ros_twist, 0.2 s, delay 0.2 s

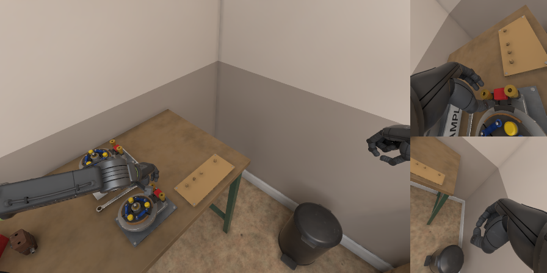R 420 -428 292, 0 0 -100, 95 31 0, 0, tips 15 32 90, 16 47 92, 5 37 62, -8 34 55, -18 33 50. L 496 165 93, 0 0 -100, -96 27 0, 28, tips 13 -19 105, 20 -59 105, 5 -60 106, -8 -34 55, -18 -33 50. Base. Camera 136 -3 641, 73 -2 -68, -3 -100 0

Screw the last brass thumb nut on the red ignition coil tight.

right_twist: {linear: {x: 0.000, y: 0.000, z: 0.000}, angular: {x: 0.00, y: 0.00, z: 0.00}}
right_gripper: {position: 0.000}
right_thumb: {thumb_x: 0.000, thumb_y: 0.000, thumb_z: 0.000}
right_index: {index_x: 0.000, index_y: 0.000, index_z: 0.000}
right_middle: {middle_x: 0.000, middle_y: 0.000, middle_z: 0.000}
right_ring: {ring_x: 0.000, ring_y: 0.000, ring_z: 0.000}
right_little: {little_x: 0.000, little_y: 0.000, little_z: 0.000}
left_twist: {linear: {x: -0.001, y: -0.001, z: -0.038}, angular: {x: 0.00, y: 0.00, z: 0.09}}
left_gripper: {position: 0.028}
left_thumb: {thumb_x: 0.000, thumb_y: 0.000, thumb_z: 0.000}
left_index: {index_x: 0.000, index_y: 0.000, index_z: 0.000}
left_middle: {middle_x: 0.000, middle_y: 0.000, middle_z: 0.000}
left_ring: {ring_x: 0.000, ring_y: 0.000, ring_z: 0.000}
left_little: {little_x: 0.000, little_y: 0.000, little_z: 0.000}
cmd_vel: {linear: {x: 0.000, y: 0.000}, angular: {z: 0.00}}
